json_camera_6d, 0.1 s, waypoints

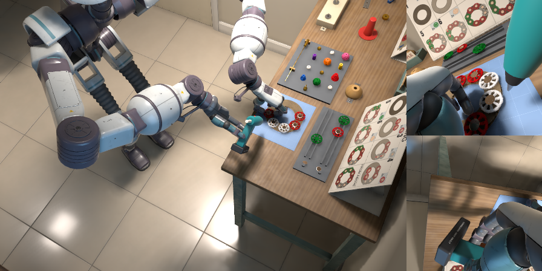R 138 -6 1479, 76 60 -25, 29 4 96, 38, tips 25 50 154, 34 97 156, 6 121 154. L 278 -96 1703, 11 48 87, -96 -18 21, 21, tips 25 -28 134, 26 -84 135, 9 -56 79. Base. Camera 1476, -8 -48 -88
{"right": {"position": [0.138, -0.006, 1.479], "rotation": [-0.583, 0.799, 0.146, 0.290, 0.036, 0.956], "gripper": 0.038, "thumb": [0.025, 0.050, 0.154], "index": [0.034, 0.097, 0.156], "middle": [0.006, 0.121, 0.154]}, "left": {"position": [0.278, -0.096, 1.703], "rotation": [-0.257, 0.861, -0.440, -0.961, -0.178, 0.214], "gripper": 0.021, "thumb": [0.025, -0.028, 0.134], "index": [0.026, -0.084, 0.135], "middle": [0.009, -0.056, 0.079]}, "base": [0.000, 0.000, 0.000]}

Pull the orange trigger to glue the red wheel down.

{"right": {"position": [0.138, -0.007, 1.478], "rotation": [-0.582, 0.799, 0.147, 0.291, 0.036, 0.956], "gripper": 0.024, "thumb": [0.031, 0.073, 0.145], "index": [0.031, 0.073, 0.151], "middle": [0.006, 0.120, 0.154]}, "left": {"position": [0.278, -0.095, 1.705], "rotation": [-0.263, 0.858, -0.441, -0.958, -0.179, 0.222], "gripper": 0.006, "thumb": [0.024, -0.033, 0.133], "index": [0.027, -0.076, 0.131], "middle": [0.009, -0.056, 0.079]}, "base": [0.001, 0.000, 0.001]}
